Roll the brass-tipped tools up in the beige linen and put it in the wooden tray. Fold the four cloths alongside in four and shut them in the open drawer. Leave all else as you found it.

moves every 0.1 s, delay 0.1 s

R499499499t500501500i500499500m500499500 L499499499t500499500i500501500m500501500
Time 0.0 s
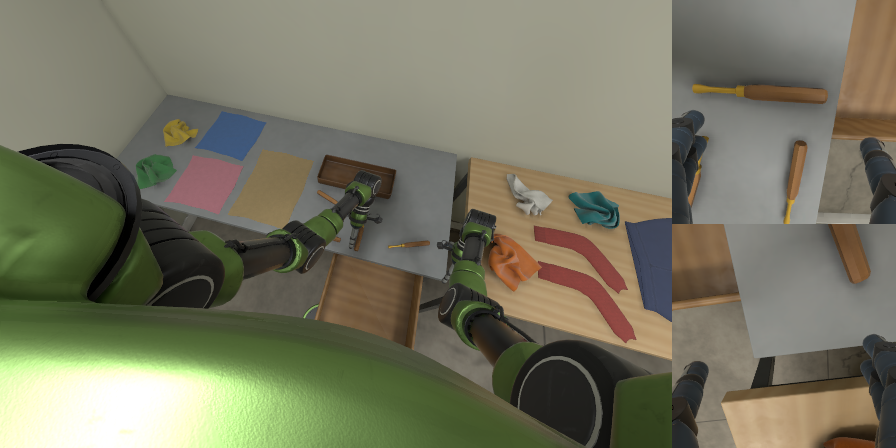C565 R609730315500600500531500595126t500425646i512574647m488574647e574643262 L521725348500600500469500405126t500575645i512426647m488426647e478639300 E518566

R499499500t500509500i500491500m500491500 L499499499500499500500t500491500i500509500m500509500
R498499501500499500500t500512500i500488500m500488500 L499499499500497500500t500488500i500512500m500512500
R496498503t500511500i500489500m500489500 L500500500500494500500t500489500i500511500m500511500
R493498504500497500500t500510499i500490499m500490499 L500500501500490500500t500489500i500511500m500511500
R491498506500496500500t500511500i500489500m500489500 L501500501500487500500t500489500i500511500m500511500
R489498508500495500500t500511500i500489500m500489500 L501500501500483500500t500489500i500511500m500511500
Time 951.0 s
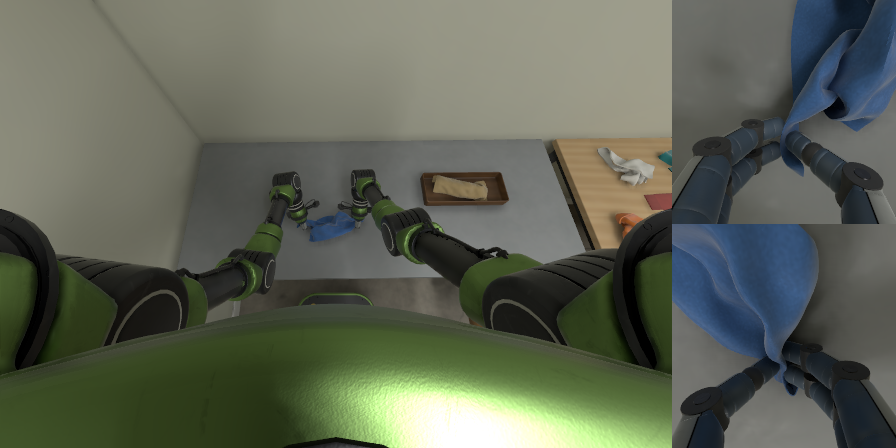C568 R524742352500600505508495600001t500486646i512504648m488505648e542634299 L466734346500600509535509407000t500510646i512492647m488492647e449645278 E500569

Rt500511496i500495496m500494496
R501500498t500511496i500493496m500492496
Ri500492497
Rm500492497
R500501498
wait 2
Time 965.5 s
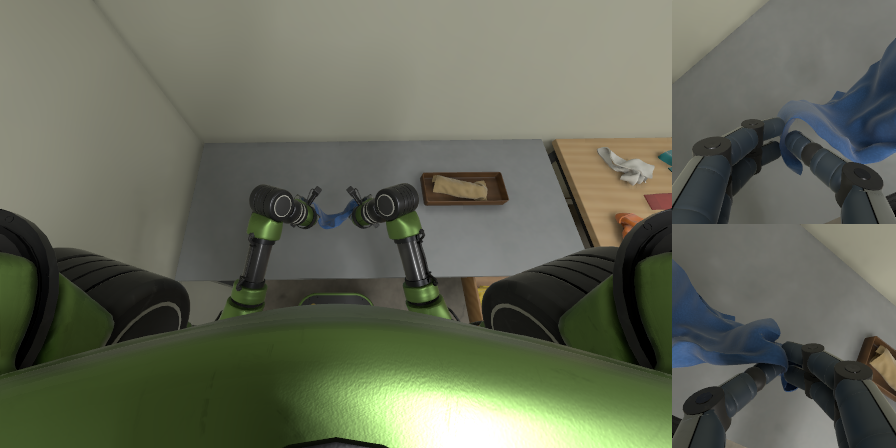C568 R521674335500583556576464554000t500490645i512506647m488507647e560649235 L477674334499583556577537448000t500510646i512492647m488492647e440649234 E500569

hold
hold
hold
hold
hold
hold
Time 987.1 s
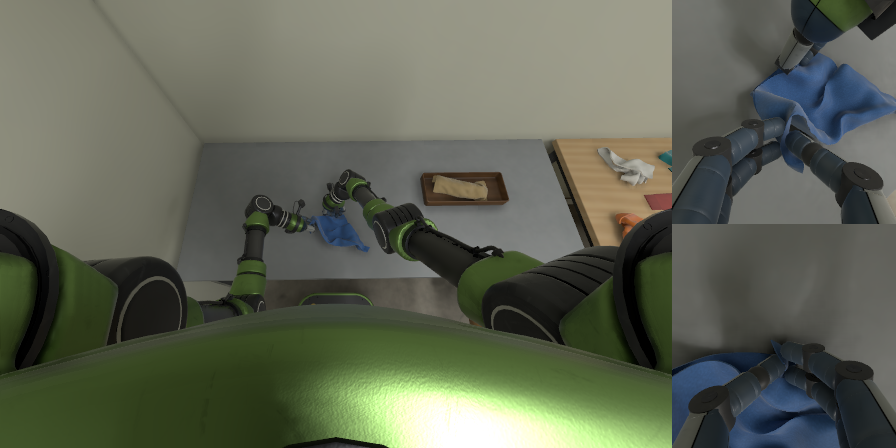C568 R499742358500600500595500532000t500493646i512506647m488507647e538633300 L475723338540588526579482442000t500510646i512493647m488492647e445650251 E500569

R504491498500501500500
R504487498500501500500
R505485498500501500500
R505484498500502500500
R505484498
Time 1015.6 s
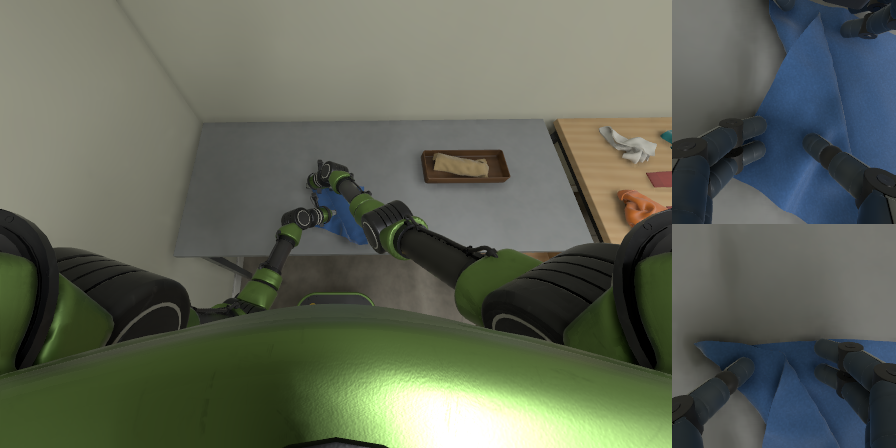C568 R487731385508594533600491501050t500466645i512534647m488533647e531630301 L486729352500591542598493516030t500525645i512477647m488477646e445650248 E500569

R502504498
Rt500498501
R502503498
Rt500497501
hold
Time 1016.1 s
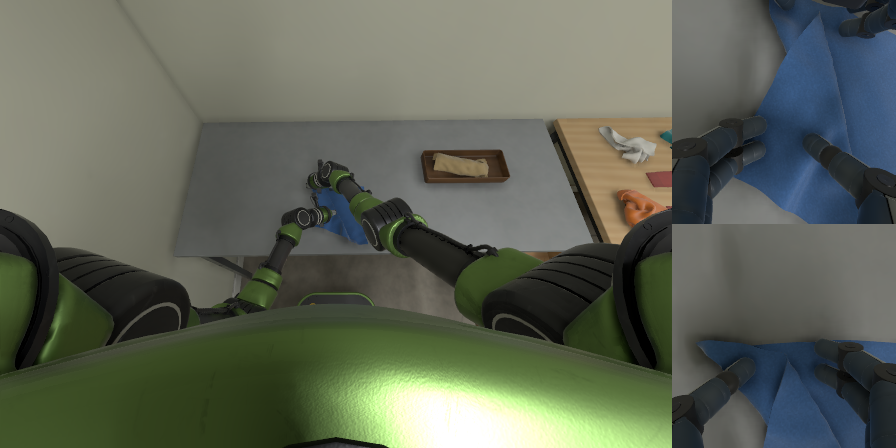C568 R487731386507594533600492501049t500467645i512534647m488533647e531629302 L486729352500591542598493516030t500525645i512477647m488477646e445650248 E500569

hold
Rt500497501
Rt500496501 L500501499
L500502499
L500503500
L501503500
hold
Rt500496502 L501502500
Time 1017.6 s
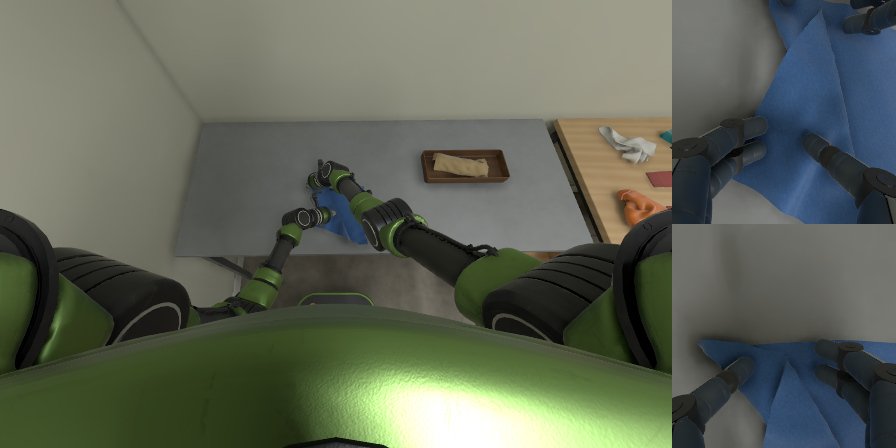C568 R487731386507594533600492501050t500466646i512534647m488533647e531630302 L486731352500591542598493516025t500521644i512480646m488479646e445650249 E500569

L499501495t500495499i500504499
L498501493t500499500m500502500
L498501492t500502501i500499501m500499501
L497501491i500499501
L497501491t500502501
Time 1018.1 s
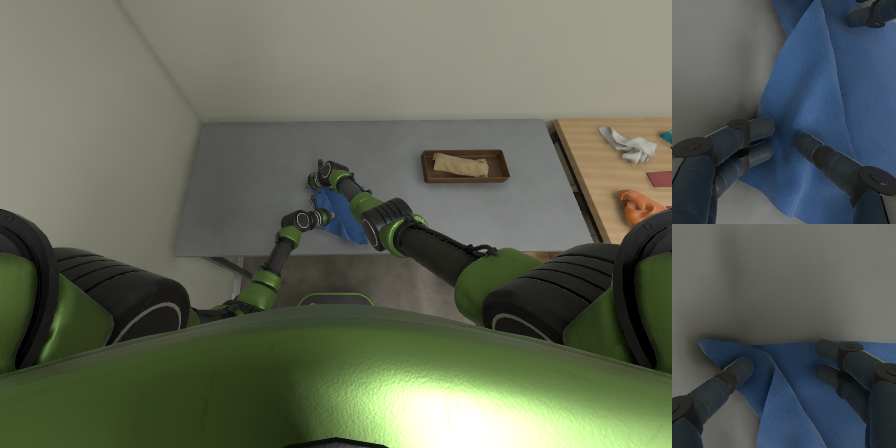C568 R487731386507594533600492501051t500465645i512534647m488533647e531630302 L485731350500591542598493516018t500518644i512483645m488484645e444650246 E500569

L497501491i500499501
Rt500497501 L497502492t500501501
R501503497 L497502492t500501501
L497502492
L496502491
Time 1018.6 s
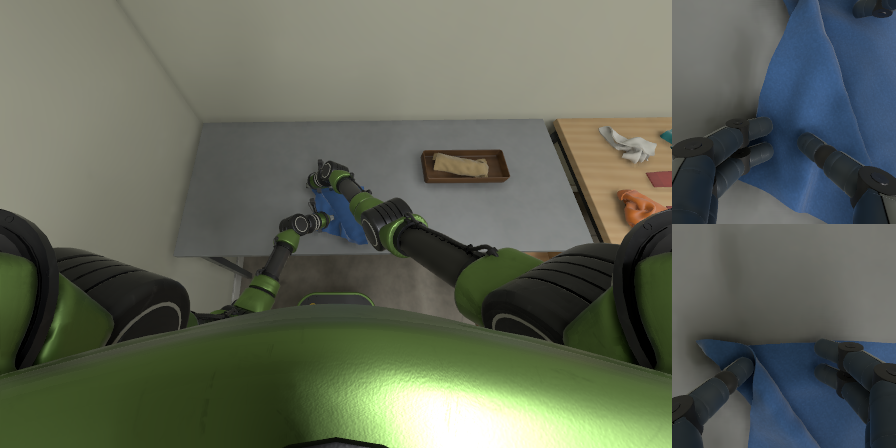C568 R487731386508594533600492501051t500465646i512534647m488533647e531629302 L484731347500591542598493516020t500520645i512482646m488484645e443650244 E500569

L496502491
L497502491
L497502491m500496502
L497502491
L497502491
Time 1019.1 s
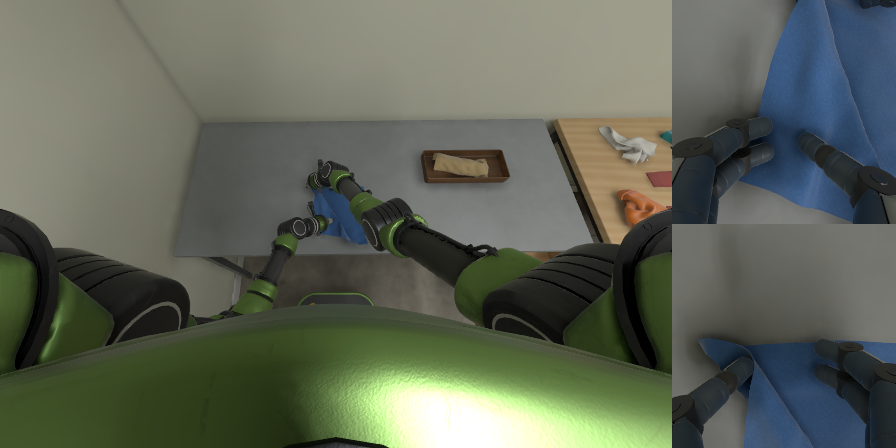C568 R487731386507594533600492501051t500465646i512534647m488533647e531630302 L483731344500591542598492516020t500520645i512482646m488485644e443650241 E500569

hold
L498502496
hold
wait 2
R500499498t500508500i500491500m500492500
Rt500512500i500488500m500488500
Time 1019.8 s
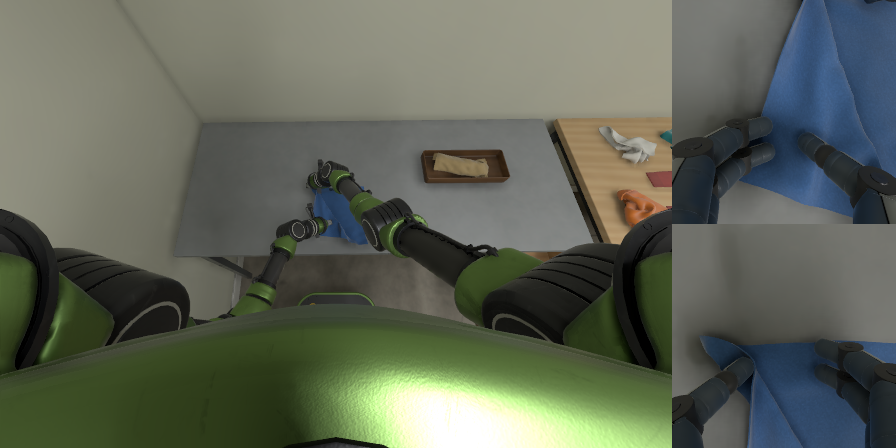C568 R487731386507594533600492501051t500465646i512534647m488533647e531630302 L482731342500591542598492516020t500520645i512482646m488486644e442649239 E500569

R500494498499499499500t500512500i500487500m500488500
R499488498t500506500i500496500m500496500
R499482498499499500500t500514495i500489496m500490497
R500479498499499501500t500526488i500479492m500480492
R505482498498499502500t500532483i500473489m500474489
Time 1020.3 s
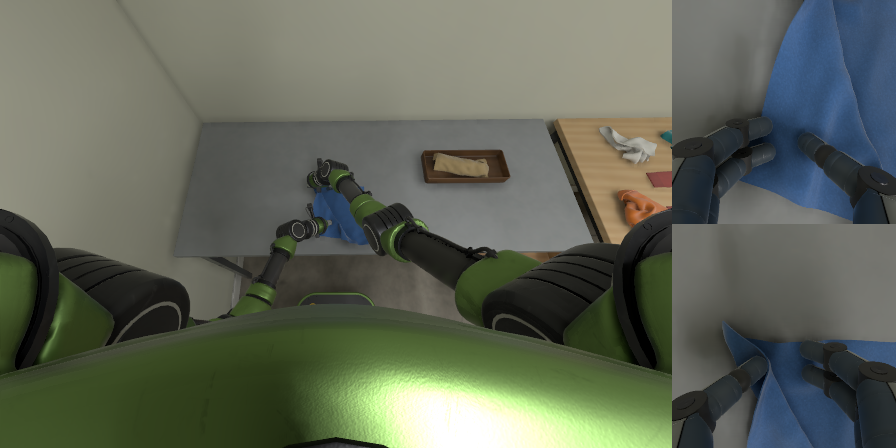C568 R486727385508595532600491502017t500483643i512518645m488518645e533633297 L482731342500591542598492516020t500520645i512482646m488486644e442649239 E500569

R510486499497498503500t500494503i500504502m500504502
R516492498497498504500t500498503i500500502m500500502
R520496498497499503500t500506499i500494499m500493499
R523499497497499503500t500491504i500506503m500506503
R524500497497499503500t500488505i500509503m500508503
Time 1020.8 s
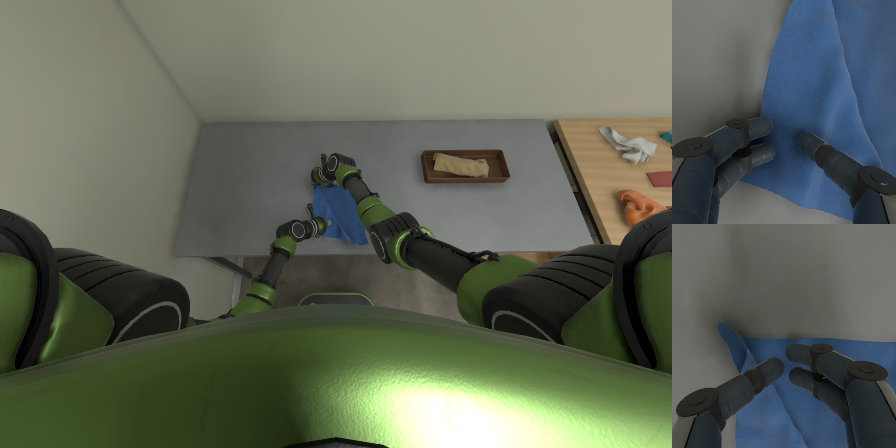C568 R491723384503596528600496504000t500496640i512506643m488507643e538636295 L482731342500591542598492516020t500520645i512482646m488486644e442649239 E500569

R520501497
R513501498
hold
hold
hold
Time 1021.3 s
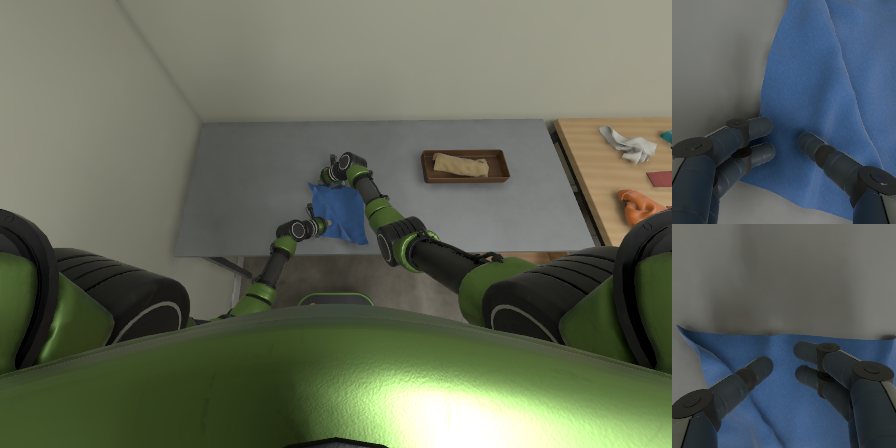C568 R497723384500597526600498505017t500482645i512516646m488516646e540637294 L482731342500591542598493516020t500520645i512482646m488486644e442649239 E500569

L500499499
hold
hold
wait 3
R500501499
R500503499
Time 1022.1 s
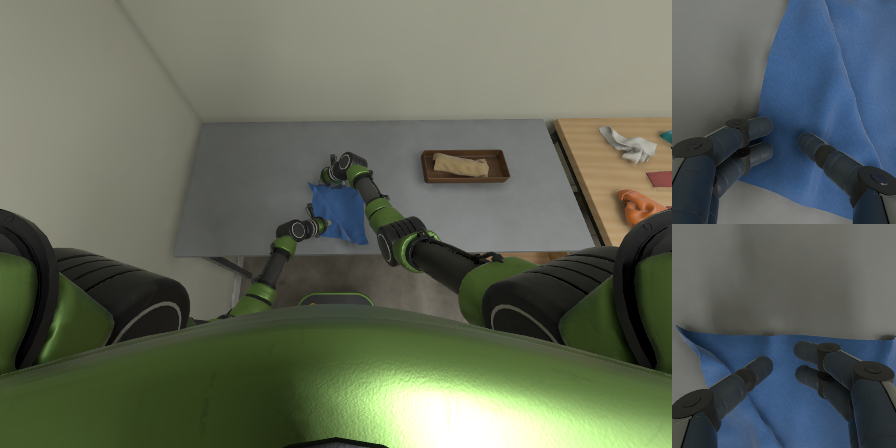C568 R497723384501597526600498505017t500482645i512517646m488516646e540637294 L482731342500591542598493516020t500520645i512482646m488484645e442649238 E500569

R500504499
R500505499
R500505499
R500505499
R500505499
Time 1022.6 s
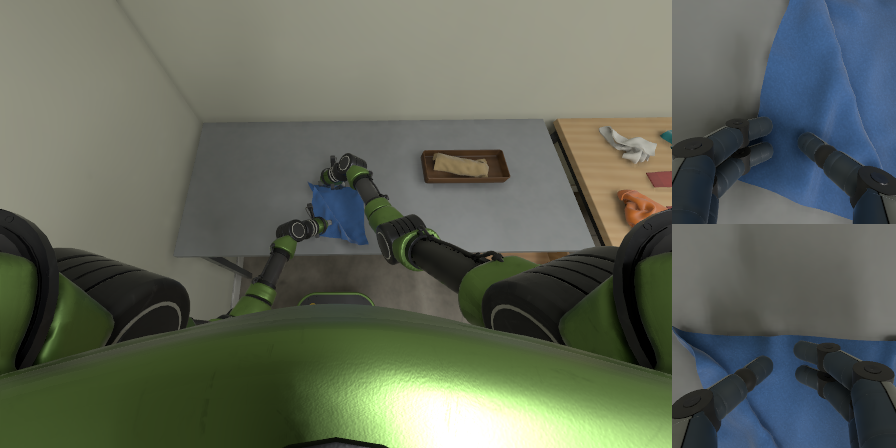C568 R497726384501597526600498505017t500482645i512517646m488516646e540636295 L482731342500591542598493516020t500520645i512482646m488484645e442649238 E500569

R501504499
hold
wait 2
L500501499
R500501499 L498501497
R500502499 L496501494
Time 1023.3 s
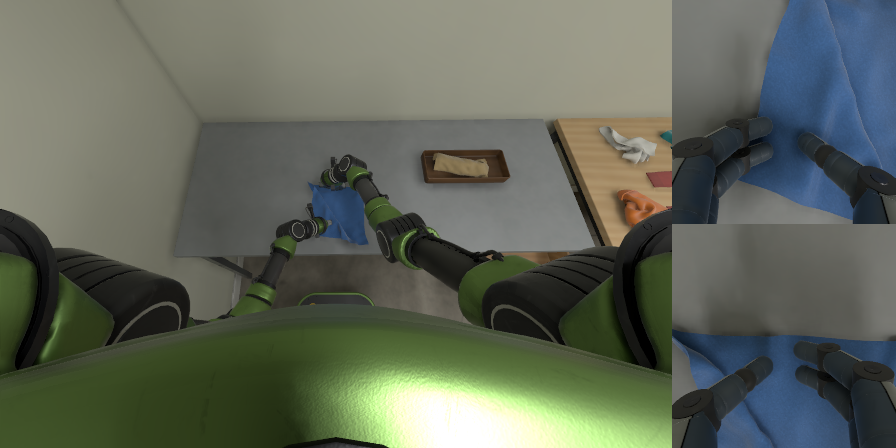C568 R498727384501597526600498505017t500482645i512517646m488516646e540636296 L482731342500591542598493516020t500520645i512482646m488484645e442649238 E500569

R500503499 L494501492
L493502491
R500501499 L493502492
R500501499 L494501491
R500502499 L494501491
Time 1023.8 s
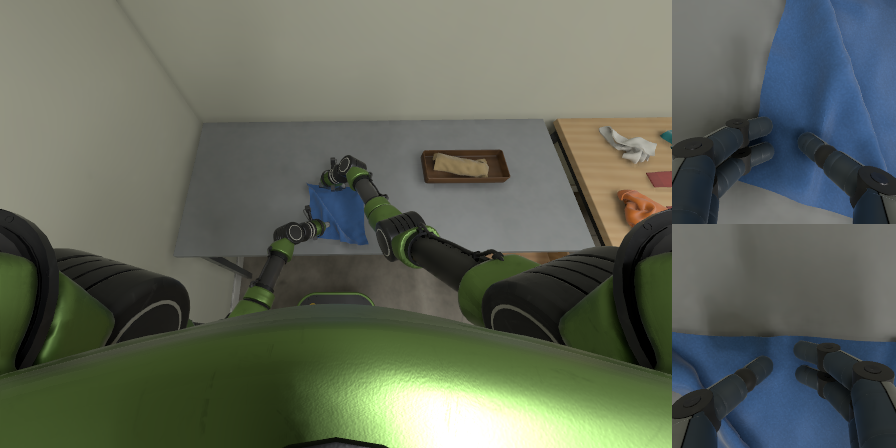C568 R498728384501597526600498505017t500482645i512517646m488516646e539635296 L480731340500591542598493516020t500520645i512482646m488485645e441649236 E500569

R500503499 L494502491
L493502492
R500502499 L493501491
L493501491
R500502499 L493502491
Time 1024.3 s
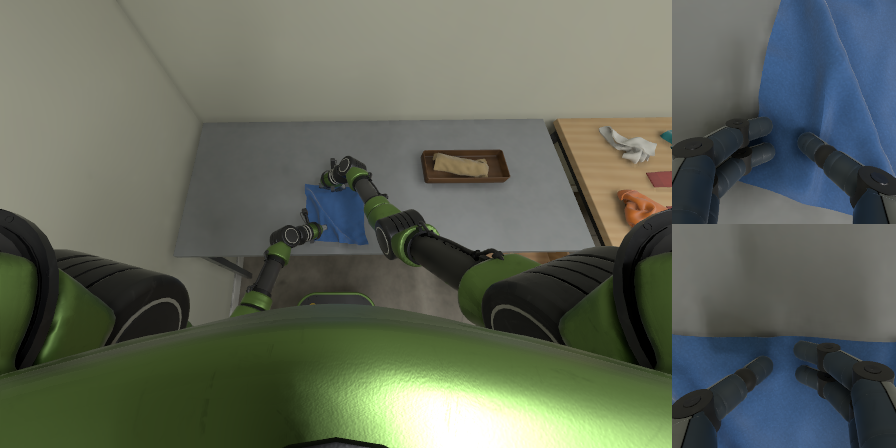C568 R497729384500597526600498505017t500482645i512517646m488516646e539635297 L477731337500591542598493516020t500520645i512482646m488486645e441648233 E500569

R500502499 L494502492
R501502499 L494501491
L494501491
R500501499 L493502491
R500501499 L493502491
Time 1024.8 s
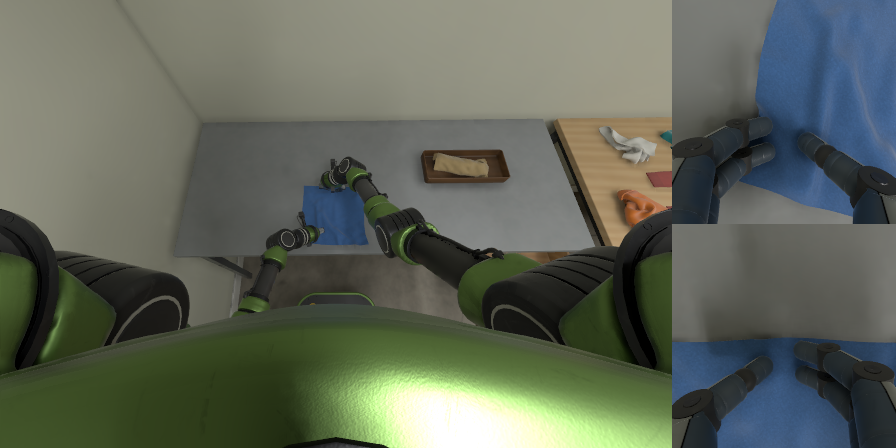C568 R498730384501597526600498505017t500482645i512517646m488516646e539634298 L475731333500591542598493516020t500520645i512482646m488486644e441648229 E500569

L493502491
L494501491m500495502
L494501492
hold
L498502497
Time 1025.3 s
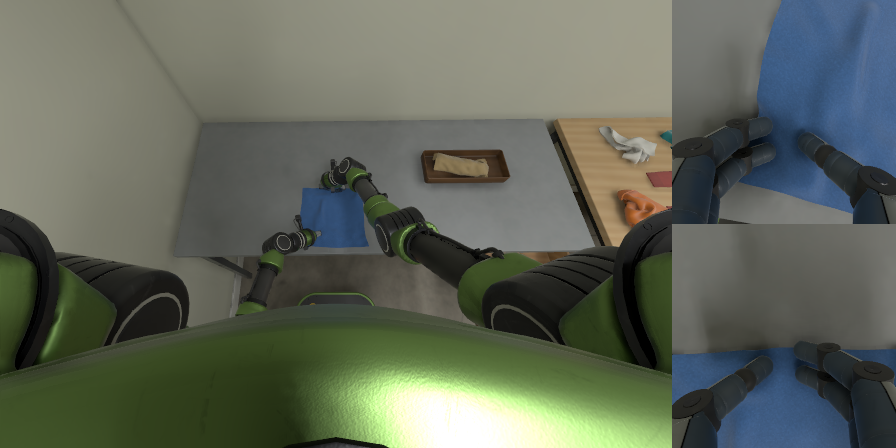C568 R497731384501597526600498505017t500482645i512517646m488516646e539634299 L472731330500591542598493516019t500520645i512482646m488486644e441647226 E500569

hold
hold
L500501498
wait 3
R500496499t500494500i500507500m500507500 L500499499
R500492499t500487500i500513500m500514500 L500495499t500503500i500497500m500491502
R501485499 L500487499t500508500i500491500m500487502
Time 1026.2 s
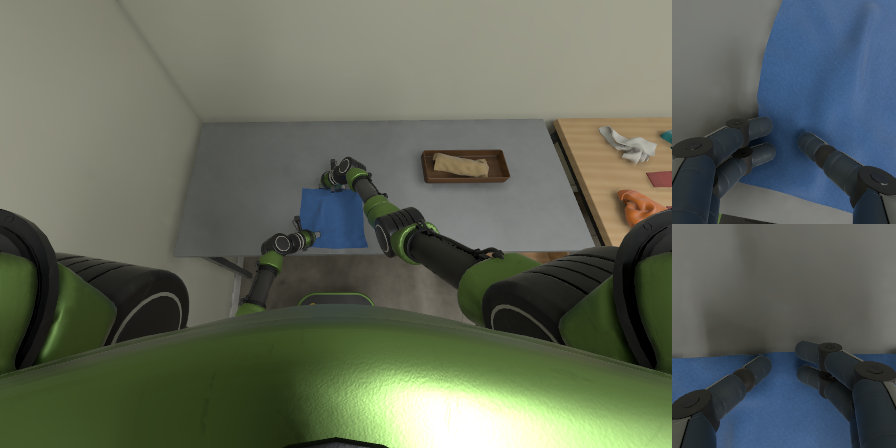C568 R497730384501597526600498505028t500477645i512522646m488522646e539634298 L471731330500591542598493516021t500521645i512481646m488484645e441647225 E500569

R501480499500499500500m500508500 L500480499500501500500t500510500i500489500m500486501
R502479498500496499500 L500478500499505502500i500491500
R503480497500492498500 L500480501498510503500
R506484494499487497500 L498484503497514505500
R509488492499484496500 L497488505496518506500
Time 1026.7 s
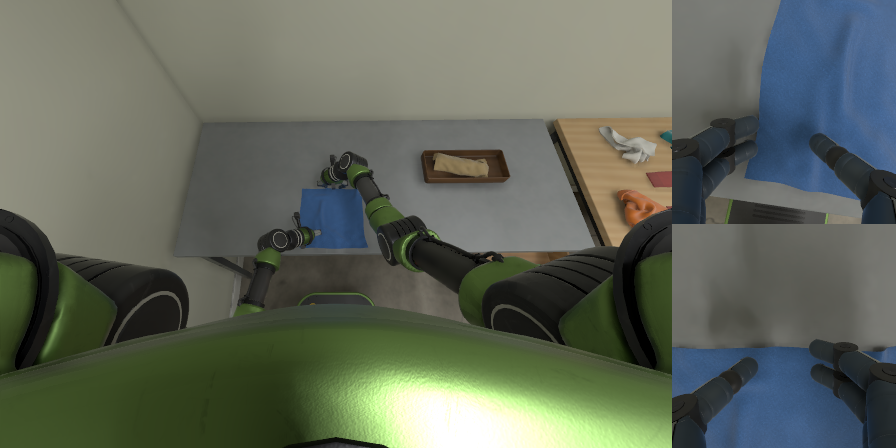C568 R498723383500597526599497511043t500469645i512529646m488530646e540637294 L471724330501591541599495510043t500531645i512471647m488470646e441646224 E500569

R513491489498483496500 L495491508496519507500
R515493485498482496500 L494492509495520507500
R518494482498482496500 L493493510495520508500
R520495480499482496500 L493494511495520508500
R521495479499482496500 L493495513495520507500
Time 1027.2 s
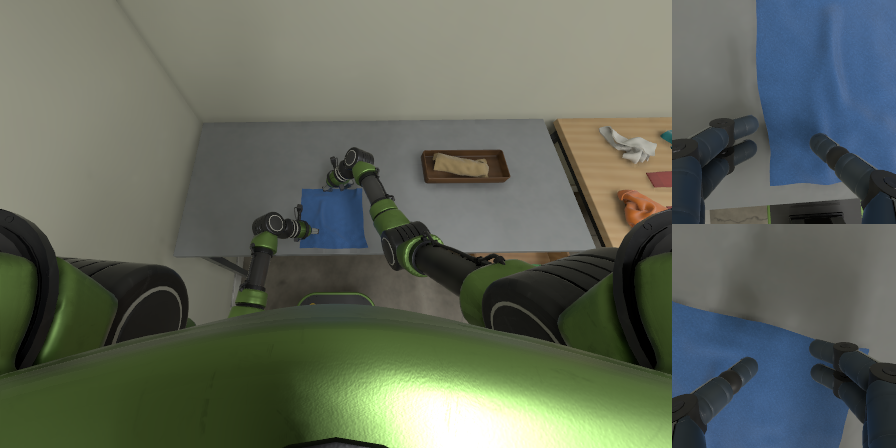C568 R504720378499597524593492536043t500469645i512529646m488530646e543639291 L469720333502594535598505482044t500531645i512470647m488470646e444648232 E500569

R522496478499482496500 L493495513495520507500
R522496479498482495500 L493496513495521507500
R521497479498483495500 L494497513495521507500
R519498480498483495500 L495498512495520507500
R517499481498483496500 L497498512496520507500
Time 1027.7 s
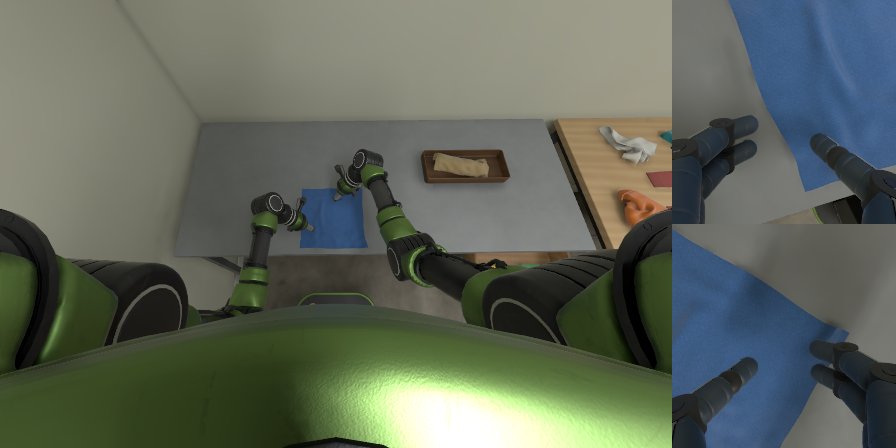C568 R512718369499597522580487558043t500469645i512530646m488530646e547642285 L466719339502596528587512453044t500531645i512470647m488470646e445650245 E500569

R515499483499482496500 L498498510496520507500
R513499485499481496500 L499499509497521506500
R512500485499481496500 L500499508498521506500
R512500486499481496500 L501500508498521505500
R511500486499481496500 L501500508498521505500
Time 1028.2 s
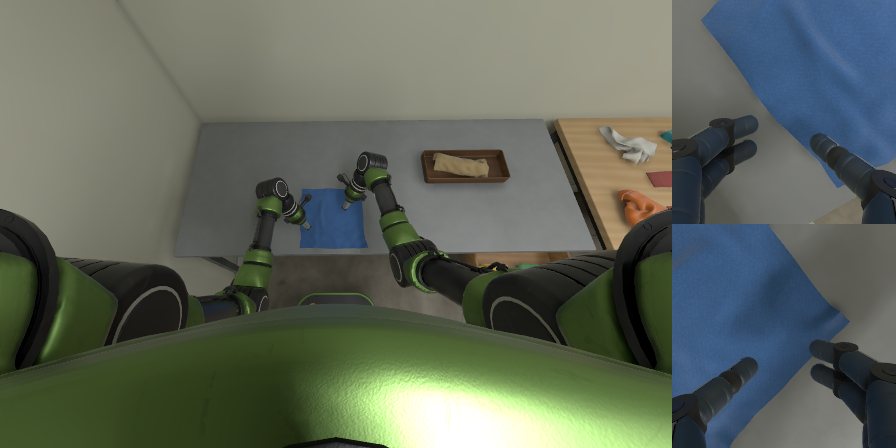C568 R519718362499598521559484579043t500469645i512530646m488530646e548644281 L465719343501597523566517427044t500531645i512470647m488470646e446649258 E500569

R511500486499481496500 L501500508498521505500
R510500486499481496500 L502500507498522505500
R509501487499481496500 L502500507498522505500
R509502487499481496500 L503501507498522504500
R508502488499481496500 L504502506498521504500
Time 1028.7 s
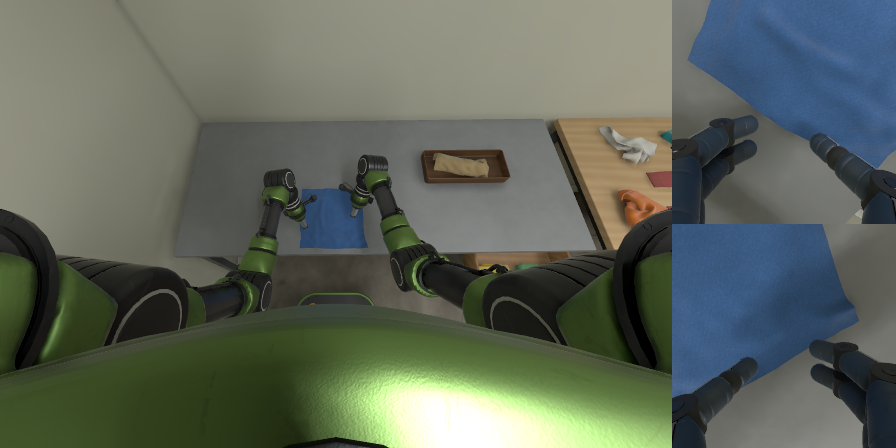C568 R522719357499598519536482592043t500469645i512530646m488530646e548644279 L466719347501598521541518411044t500531645i512470647m488470646e447649265 E500569

R508502488499480496500 L504502507498521505500
R507502488499481496500 L504502506498521505500
R507503489499482496500 L505503506499520504500
R505503490499484496500 L505503505499517504500
R504502492499488497500 L504502503499513503500
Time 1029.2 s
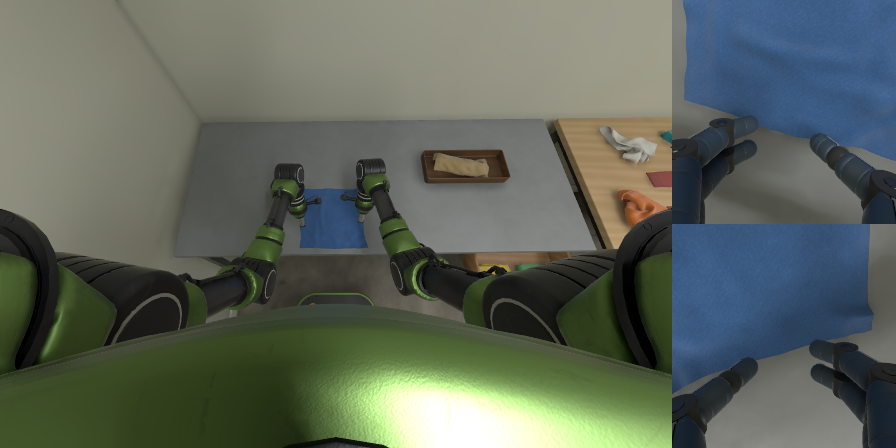C568 R526720353499598518509482598043t500469645i512530646m488530646e548645277 L468721350501598518512518402044t500531645i512470647m488470646e449647272 E500569

R502501494499492498500 L502501502499509502500
R501501497500496499500 L501500501
hold
R501500499
hold
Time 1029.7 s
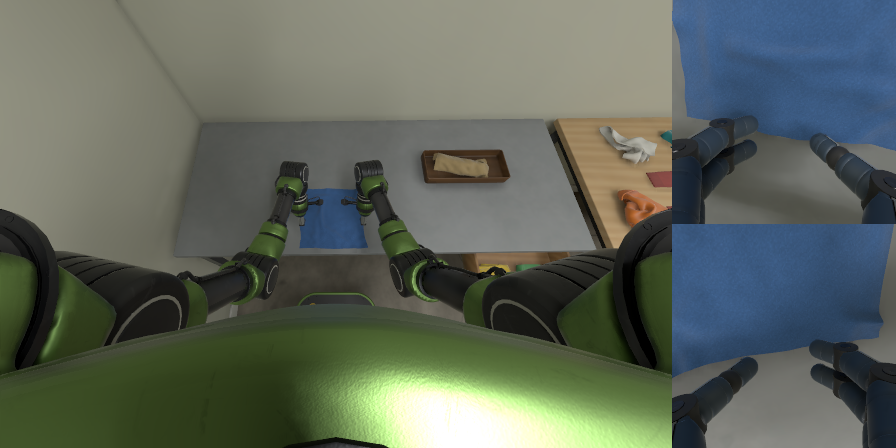C568 R526721351500599517499483599043t500469645i512530646m488530646e548645276 L469721350500599517501517401044t500531645i512470647m488470646e451646275 E500569

hold
R500501499499500500500 L500501499
R499503499498500500500 L500503499499500500500
R498507500496500500500 L500507500496500500500
R497511500495500500500 L500511501494500500500
R496515500493500500500 L501514502493500500500
R495517500492500500500 L501517503492501500500
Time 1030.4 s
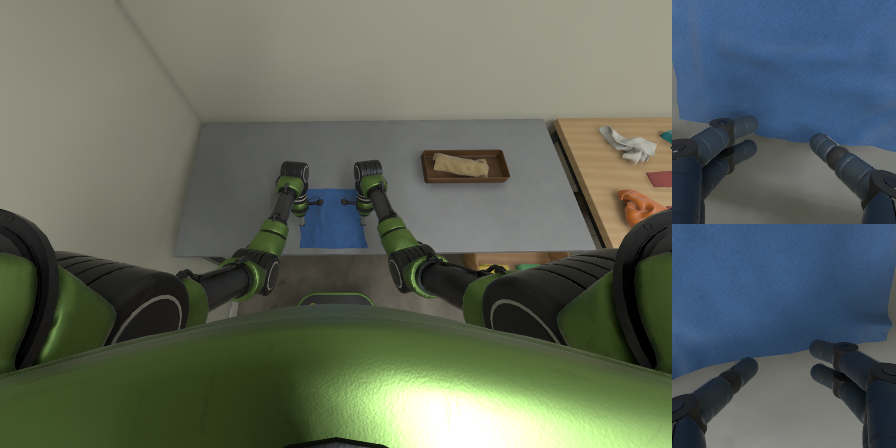C568 R526723351500599513499487599043t500469645i512530646m488530646e547644281 L469724351500599512501512401044t500531645i512470647m488470646e452644280 E500569

R495518500491500500500 L501516503492501500500
R495516500492500500500 L500515502492500500500
R496511499494500500500 L500510500494500500500
R498507498496500500500 L500507500496500500500
R499503498 L500503499
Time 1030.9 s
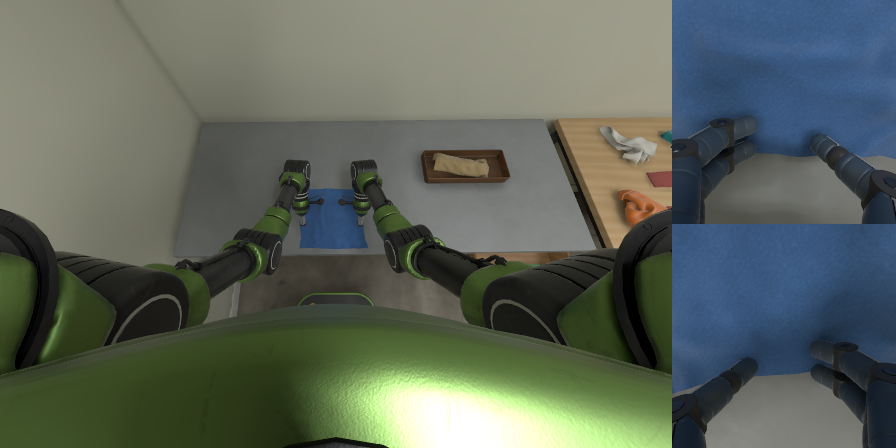C568 R524730351500600502499498600043t500469645i512530646m488530646e544639290 L469730351500600502501502400044t500531645i512470647m488470646e453640289 E500569

hold
hold
hold
hold
R500500499 L500500499
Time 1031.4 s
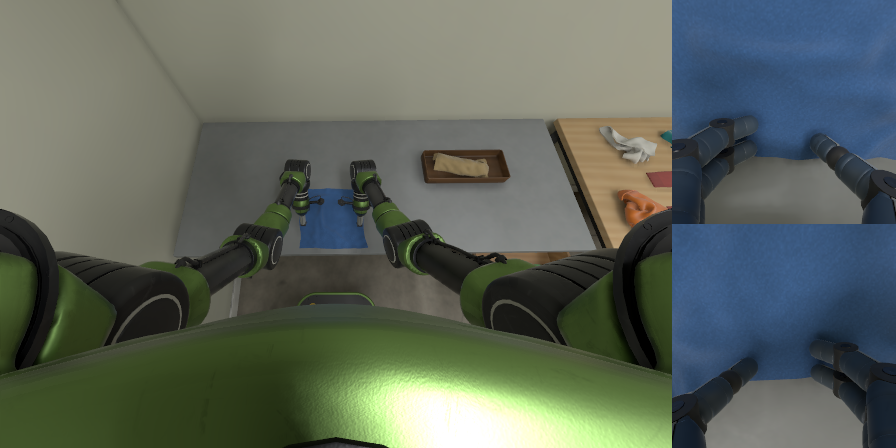C568 R524731351500600500499500600043t500469645i512530646m488530646e544638292 L469731352500600501500501400044t500531645i512470647m488470646e453639291 E500569

R500501499 L500501499
R500502499 L500502499
R501503499 L500503499
R501503499 L500503499
R501503499 L500503499
R500504499 L500503499
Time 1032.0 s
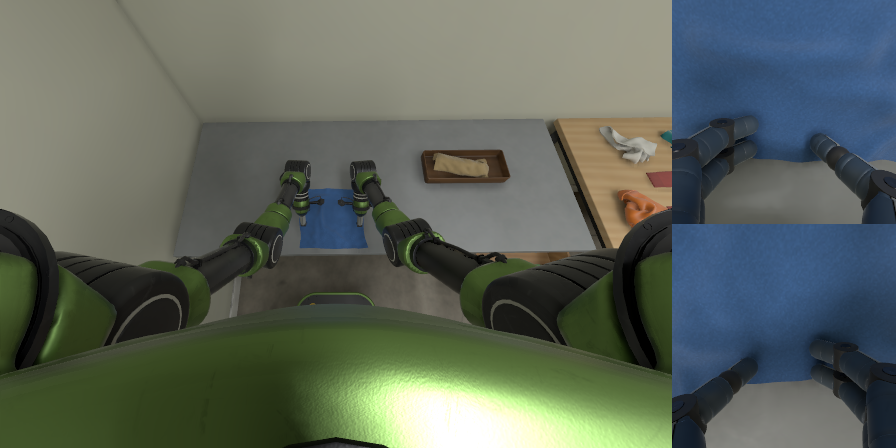C568 R524732351500600500499500600043t500469645i512529646m488530646e544638293 L469732352500600501500501400044t500531645i512470646m488470646e454639292 E500569

hold
Rm500500501 L500503499m500500501
hold
Ri500501501
Rt500500501 Lm500500501
Rt500503501i500497501m500496501 Lt500497501i500503501m500504501
R501503498t500505500i500495500 Lt500496500i500504500
R501502498i500495500m500495500 Lt500495500i500505500m500505500
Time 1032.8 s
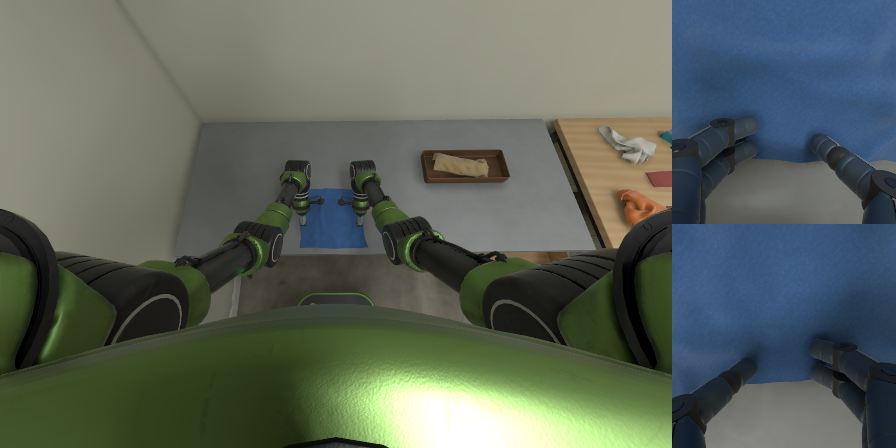C568 R524732352500600500499500600042t500469646i512528647m488528647e543637295 L469732353500600501500501400042t500530646i512471647m488471647e454639293 E500569

Rt500505500i500494500m500494500 L500503498t500495500i500505500m500505500
Rt500505500i500495500 Lt500495500i500505500m500505500
Ri500495500m500495500 L500502497t500495500i500505500m500505500
Rt500505500i500495500m500495500 Lt500495500i500505500m500504500
Rt500504500i500495500m500495500 Lt500496500i500505500m500504500
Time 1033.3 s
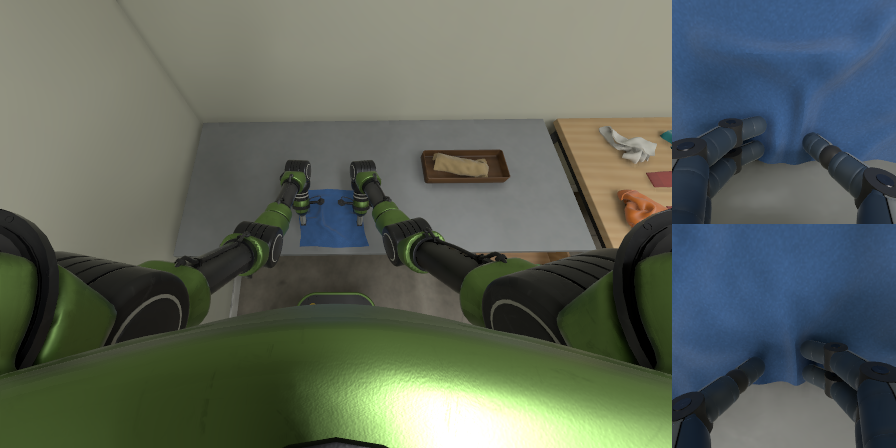C568 R524732351500600500499500600029t500476645i512522647m488522646e544638294 L469732352500600501500501400030t500524645i512478646m488477646e454639293 E500569

Rt500504500i500495500m500495500 Lt500496500i500504500m500504500
R500502499t500504500i500495500m500496500 Lt500496500i500504500m500504500
Rt500504500i500495500m500496500 Lt500496500i500504500
Rt500504500i500495500m500496500 Lt500496501i500504501m500503501
Rt500504500i500495500m500496500 L500503499t500496501i500504501m500503501
